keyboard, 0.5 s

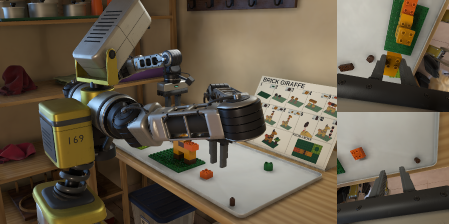R 138 439 993, 0 100 1, 59 1 -80, 30. L 7 372 1315, 0 100 1, -80 0 -60, 30. Base. Camera 549, -1 27 96, 100 3 0

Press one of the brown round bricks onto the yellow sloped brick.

R> d27 f46 s66 L> d17 r4 s47 x30
